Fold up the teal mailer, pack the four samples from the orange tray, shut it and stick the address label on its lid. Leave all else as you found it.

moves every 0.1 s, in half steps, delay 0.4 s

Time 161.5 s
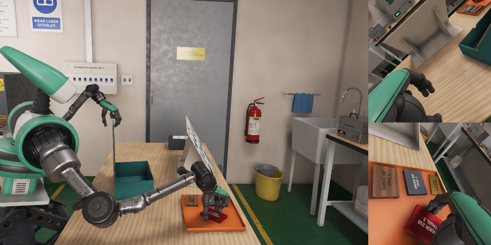C512 R534633484500600500564500577062t515509625i523586626m507586625r490540563l479539557e444608440 L403581623500600500400500506040t516481624i523426625m506426625r490459566l478461559e320592632

Rt500495500i500502500m500502500r500498503l501498503
R500504500t500493500i500503500m500503500
R500508500t500492500
R500510500t500493499r500500502
R498500499l500501501
Rr500501501
Rt501499500r500501501
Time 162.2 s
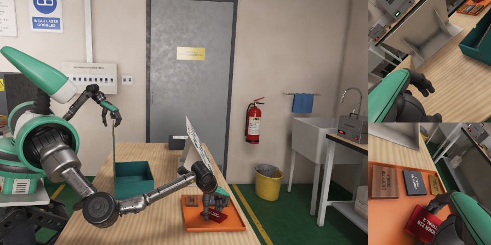C512 R534633484500600500564500577066t515507625i523588626m507588625r490539563l479538557e444608440 L403581623500600500400500506040t516481624i523426625m506426625r490459566l478461559e321592632

Rt500502501l500501501
Rt500503501r500501501
Rr500501501
Rl500500501
R500504500
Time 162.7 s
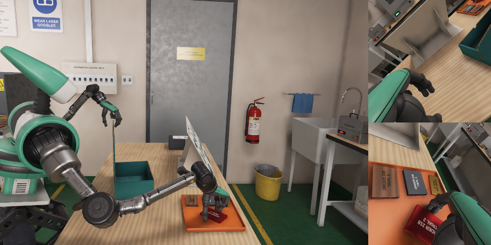C512 R534633484500600500564500577074t515501624i523589626m507590625r490539565l479538558e444608440 L403581623500600500400500506040t516481624i523426625m506426625r490459566l478461559e321592632

R500508500m499500501
R500500500t500502500
hold
hold
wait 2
Rt500499500
